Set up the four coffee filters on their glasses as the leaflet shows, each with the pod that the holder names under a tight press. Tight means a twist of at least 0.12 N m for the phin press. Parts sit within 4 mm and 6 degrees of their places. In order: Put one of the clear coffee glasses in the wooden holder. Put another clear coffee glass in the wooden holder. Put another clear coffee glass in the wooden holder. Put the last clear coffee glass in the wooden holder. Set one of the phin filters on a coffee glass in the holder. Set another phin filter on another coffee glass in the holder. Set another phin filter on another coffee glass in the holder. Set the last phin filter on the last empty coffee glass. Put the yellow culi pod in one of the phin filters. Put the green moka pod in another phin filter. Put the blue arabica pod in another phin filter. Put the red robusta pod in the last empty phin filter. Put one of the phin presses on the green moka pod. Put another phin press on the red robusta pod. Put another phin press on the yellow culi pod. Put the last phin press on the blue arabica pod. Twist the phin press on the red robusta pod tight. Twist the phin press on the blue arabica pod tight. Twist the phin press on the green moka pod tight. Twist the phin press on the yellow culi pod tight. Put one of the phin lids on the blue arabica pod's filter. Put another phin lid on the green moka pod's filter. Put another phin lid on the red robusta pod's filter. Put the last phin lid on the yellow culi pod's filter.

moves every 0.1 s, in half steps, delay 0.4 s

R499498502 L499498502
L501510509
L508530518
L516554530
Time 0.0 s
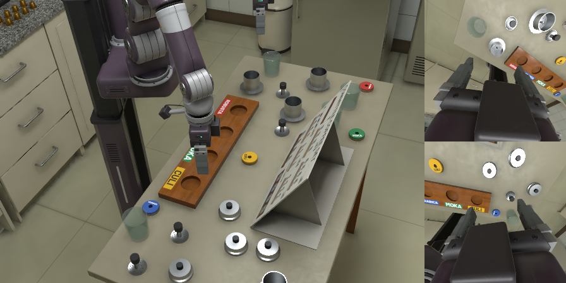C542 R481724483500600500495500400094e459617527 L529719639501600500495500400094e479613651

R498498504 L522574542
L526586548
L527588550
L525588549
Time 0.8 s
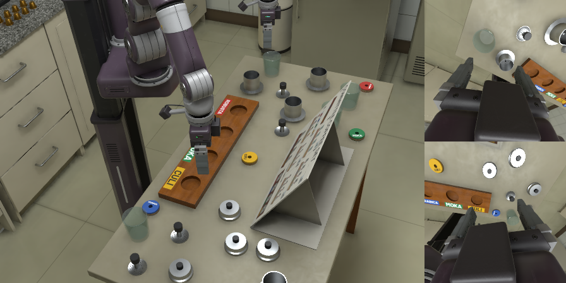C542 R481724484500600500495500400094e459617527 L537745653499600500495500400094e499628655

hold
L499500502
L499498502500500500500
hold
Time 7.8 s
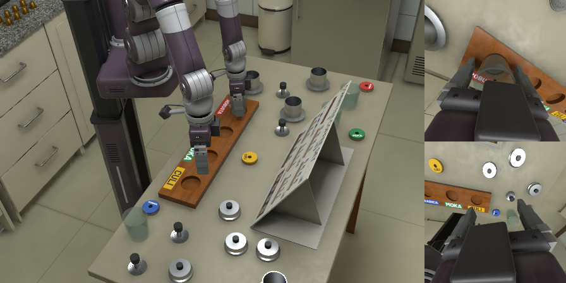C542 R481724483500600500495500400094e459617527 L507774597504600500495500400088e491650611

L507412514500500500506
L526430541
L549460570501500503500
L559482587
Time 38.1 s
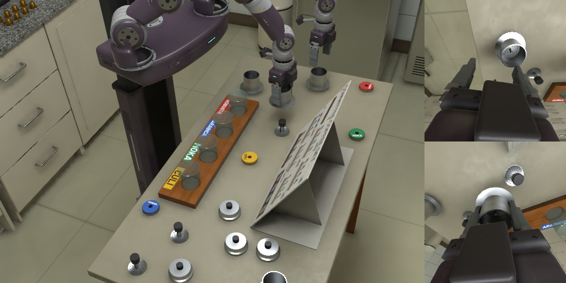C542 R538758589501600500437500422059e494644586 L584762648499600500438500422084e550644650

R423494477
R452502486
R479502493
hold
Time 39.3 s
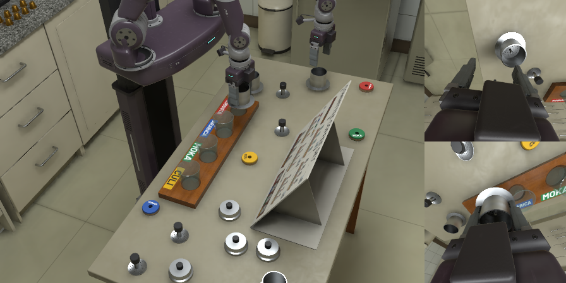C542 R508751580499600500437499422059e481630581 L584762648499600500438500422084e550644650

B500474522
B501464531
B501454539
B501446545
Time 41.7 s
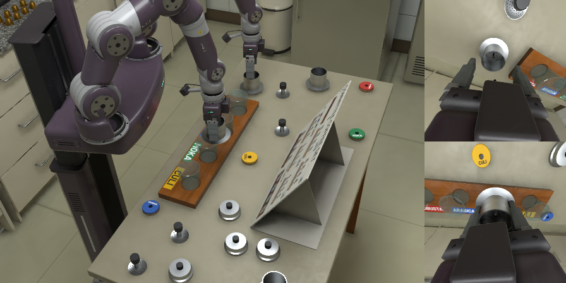C542 R487751540499600499484499401059e464630527 L520763636499600500485499401084e489644621

hold
hold
hold
hold
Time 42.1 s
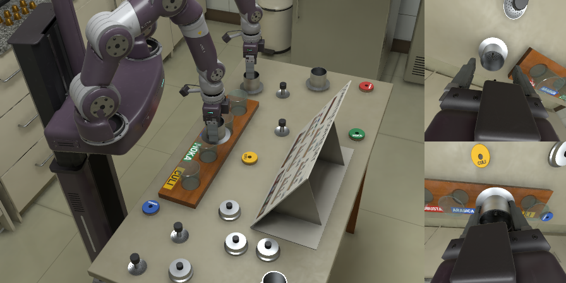C542 R487751539499600499484499401059e464630527 L520762636499600500485500401084e489644621

hold
hold
hold
hold
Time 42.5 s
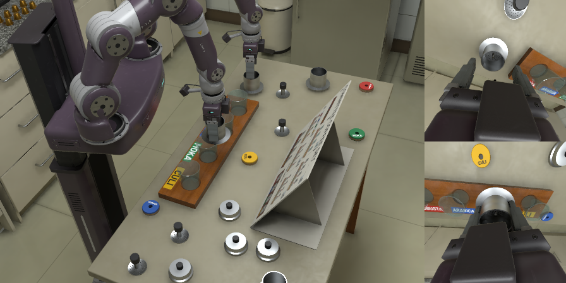C542 R487751539499600499484499401059e464630527 L520762636499600500485500401084e489644621

R482502501e487504501 L498518504
R468506504 L501542509
R463512506 L499558508
R465518507 L498562504
R477522503 L498556499
R491518501 L499540497
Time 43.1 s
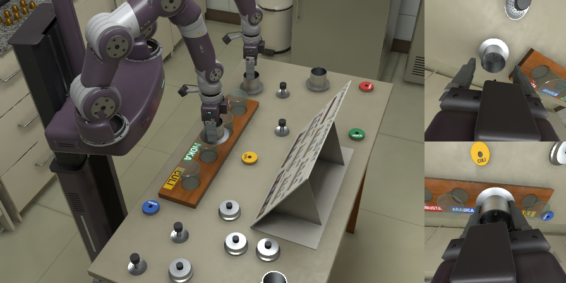C542 R484752540500600499484499401059e462630527 L520767637499600500485500401084e490648622

R496516498 L497518497
R497514497 L497504497
R497508497
hold
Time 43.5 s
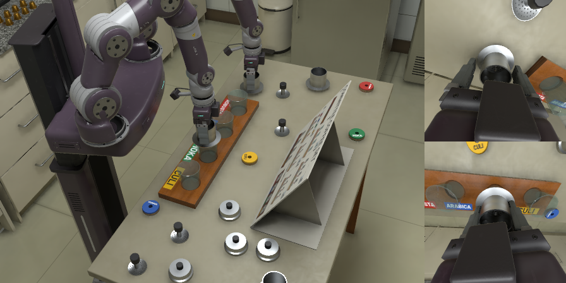C542 R480757541499600499484499401059e462633530 L520779637499600499485499401084e493658624

hold
L498498499500500500464
hold
hold
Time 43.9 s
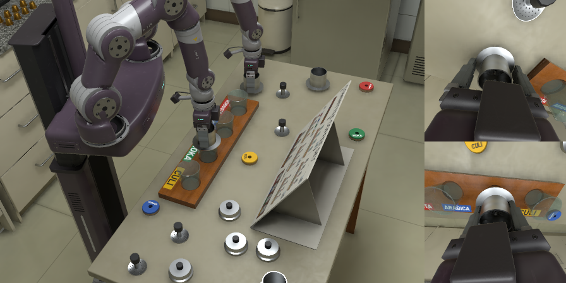C542 R479759541500600499484499401059e463635531 L520780637499600500485500401084e493659624

hold
R498500499500500500519
hold
hold
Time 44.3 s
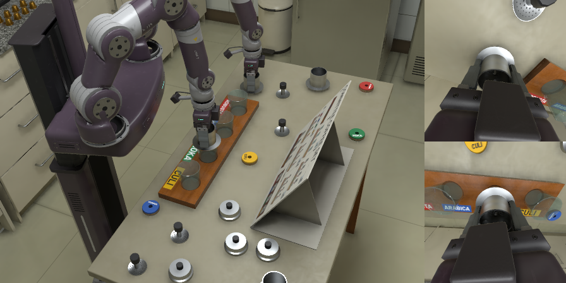C542 R480759541499600499484499401059e463635531 L520780637499600500485500401060e493659624

hold
hold
hold
R496494498 L498492499
R496474498 L496474498
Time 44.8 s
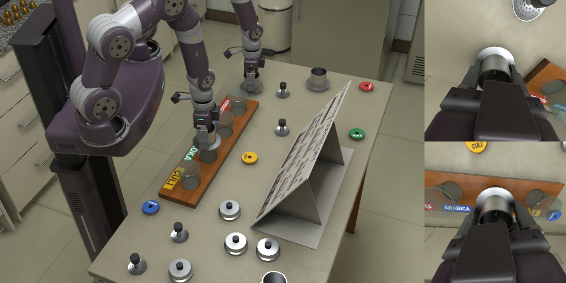C542 R480759541499600499484499401078e463635531 L520780637499600500485500401060e493659624

R499452497 L496448494
R500428489 L496422483
R503418477500500500506 L493406469
R516440446 L490410446
R529472415 L486424425
R535494400 L485448407
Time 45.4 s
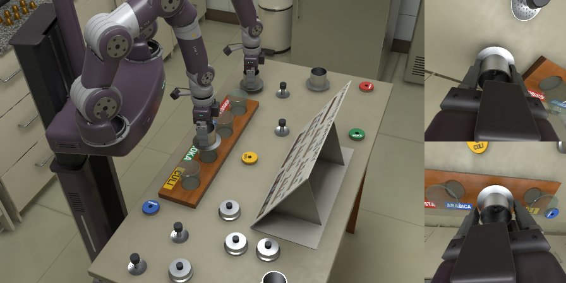C542 R480752541500600499484499401078e458627527 L520773637500600500485500401060e491650622

R536504398 L484466398
R534510397 L484480394
R534512397 L482488397
R534514397 L483502415
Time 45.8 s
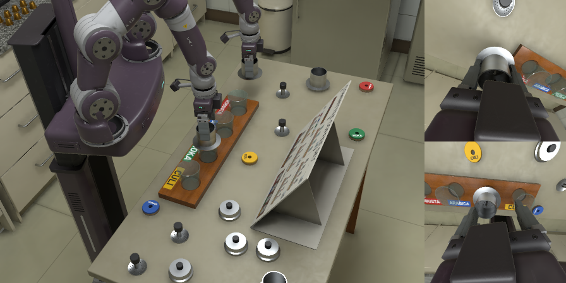C542 R484741528500600500484500401084e457622515 L518755624500600500485501401060e485636610

R534514397 L488512441
R534514397 L493510469
R533514399
R533514399
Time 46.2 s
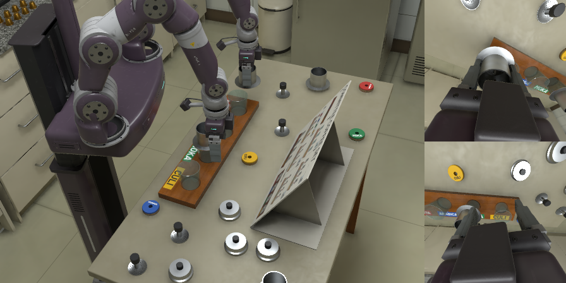C542 R492743506499600501485501401084e463624502 L515752603500600501485501401060e483632598

R533512399
R534514397 L496498498
R534514397
R536514398
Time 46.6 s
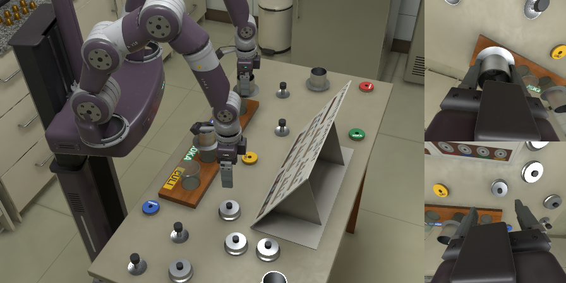C542 R499747485499600501484500401084e467629489 L514754597499600500485499401060e484633596

R536514398
R534514397
R533514399499502497500
R533516399
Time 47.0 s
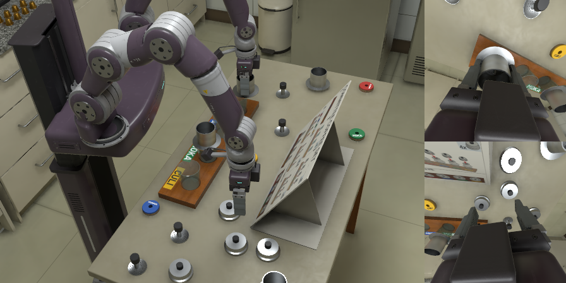C542 R506749463499600500485500401084e471636476 L514754597499600499485499401060e484633596

R535520400498500499500
R534528402
R531534411
R521540435
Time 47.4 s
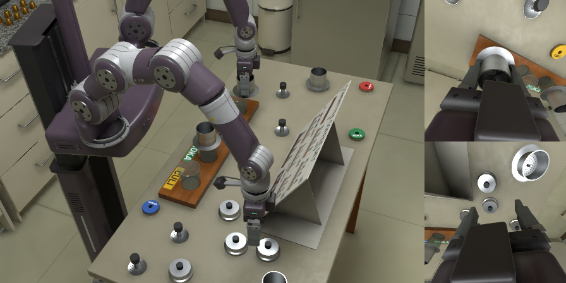C542 R514752441500600501484501401084e474646464 L514754597499600500485499401060e484633596

R512540460
R505526483
hold
hold
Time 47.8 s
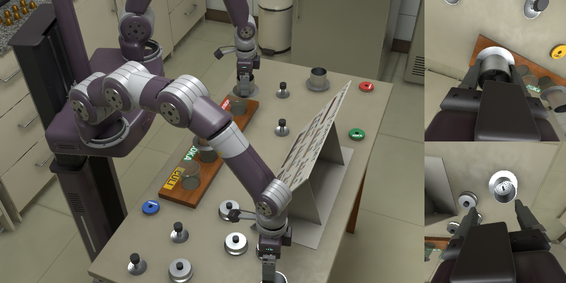C542 R521758422499600501484501401084e476662454 L514754597499600500485500401060e484633596

hold
hold
hold
hold
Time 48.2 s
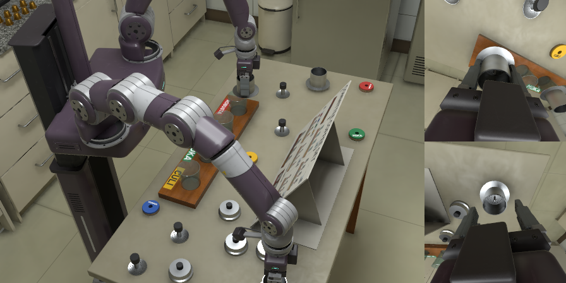C542 R522763418500600500484500401084e477666453 L514754597499600500485500401060e484633596

L498498504
R498498504
L498500504
hold
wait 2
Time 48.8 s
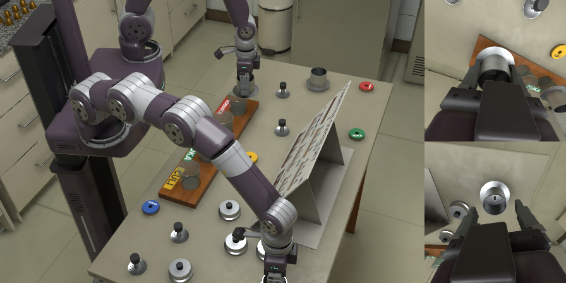C542 R522763418500600500484500401084e477666453 L514754597499600500485500401060e484633596

R497518503 L477500503
R497538503 L458506507
R497554503 L463514506
R497556501 L475518503
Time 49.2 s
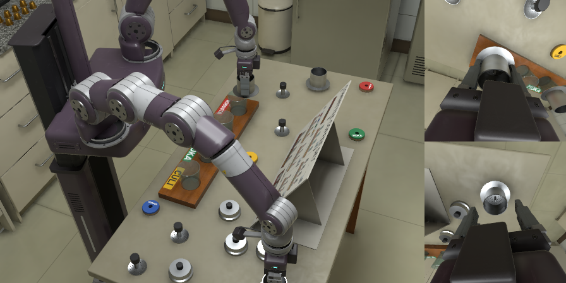C542 R522763418500600500484500401084e477666453 L514754597499600500485500401060e484633596

R497548501 L487520501
R499534502 L495520502
R499516502
L499502502
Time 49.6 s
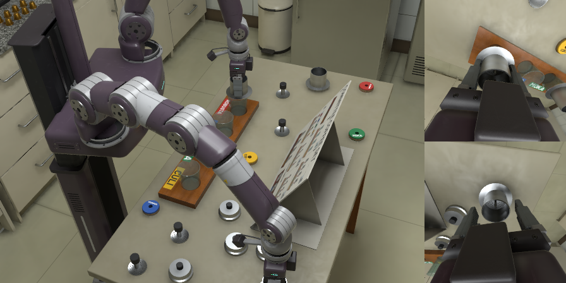C542 R522774419499600500484500401084e478675452 L507757598499600500485499401060e483634597

R497498501
hold
R499498502500500500464 L497500501500500500518
hold
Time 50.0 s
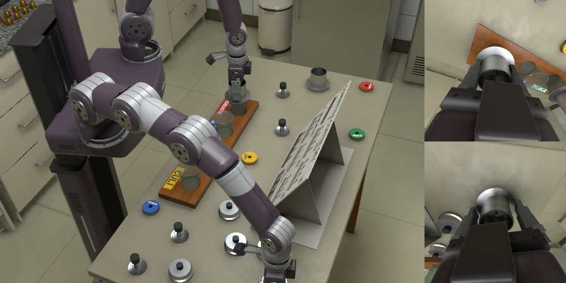C542 R522779419500600500484500401084e478679452 L507760598499600500485500401060e484636597

hold
hold
hold
hold
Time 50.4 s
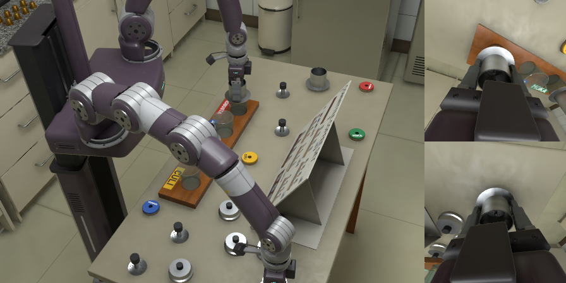C542 R522779419500600500484500401060e478679452 L507760598499600500485500401078e485636597

L499496502
L499478502
R497494501 L499456502
R497476501 L496430505
R494452504 L494418515500500500506
R484428517 L485438548
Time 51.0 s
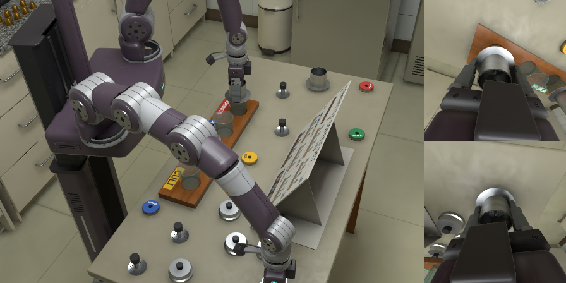C542 R522779419500600500484500401060e478679452 L507758598499600500485500401078e483634597

R470418535 L477468581500500500500
R454430554 L472492599
R440450571 L472506603
R437468580 L473514601
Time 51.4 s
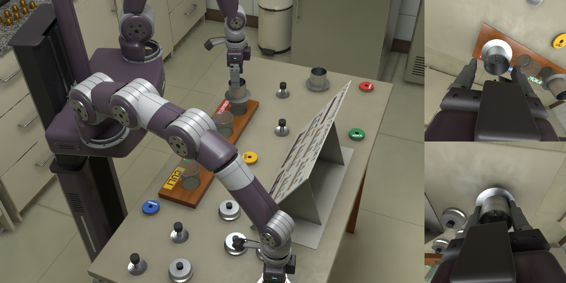C542 R521770420500600500484500401060e477669453 L505743602500600500485500401078e473624599

R439476585 L474516600
R449480591 L473524595
R464480598 L474534593503500499500
R484480602 L476552583
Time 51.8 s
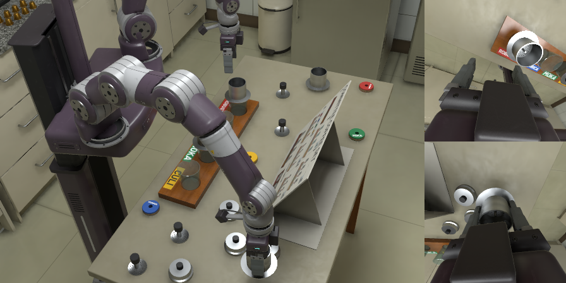C542 R510759433501600499484499401060e472649460 L500744623500600499484499401084e470624611

R502480605 L481566568
R512482602 L487564542
R516482598 L492550518
R513486579 L495528507
